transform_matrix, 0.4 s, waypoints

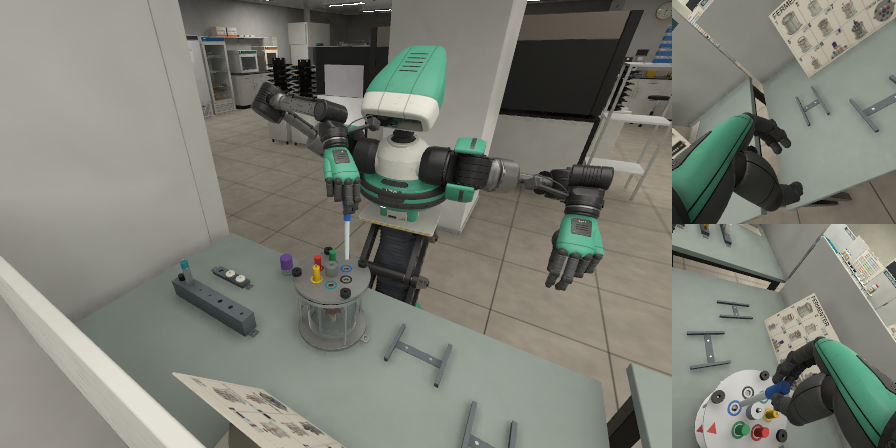R 441 -15 374, 1 0 -100, 76 65 1, 10, tips 14 33 124, 24 57 125, 7 59 125, -10 43 56, -22 41 51. L 340 441 263, 0 -1 -100, -100 -1 0, 46, tips 15 -16 124, 24 -77 125, 6 -77 125, -10 -40 66, -22 -39 60. Base. Camera 1019 253 703, -76 -40 -51, -46 89 -1
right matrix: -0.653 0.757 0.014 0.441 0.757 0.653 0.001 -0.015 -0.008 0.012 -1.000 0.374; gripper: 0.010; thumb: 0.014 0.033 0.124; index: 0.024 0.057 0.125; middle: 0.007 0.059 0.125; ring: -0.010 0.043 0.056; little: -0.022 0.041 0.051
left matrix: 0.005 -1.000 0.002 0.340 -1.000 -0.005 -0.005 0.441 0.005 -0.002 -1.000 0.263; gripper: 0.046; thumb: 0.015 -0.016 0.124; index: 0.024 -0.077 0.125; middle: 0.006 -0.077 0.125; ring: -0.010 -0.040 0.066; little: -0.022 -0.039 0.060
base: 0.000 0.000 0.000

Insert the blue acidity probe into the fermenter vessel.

right matrix: -0.653 0.757 0.015 0.440 0.757 0.653 0.003 -0.013 -0.008 0.013 -1.000 0.359; gripper: 0.000; thumb: 0.014 0.046 0.120; index: 0.022 0.051 0.122; middle: 0.006 0.051 0.121; little: -0.021 0.041 0.051
left matrix: -0.004 -1.000 0.001 0.340 -1.000 0.004 -0.009 0.440 0.009 -0.001 -1.000 0.263; thumb: 0.015 -0.017 0.124; ring: -0.010 -0.041 0.066; little: -0.021 -0.039 0.060
base: 0.000 0.000 0.001
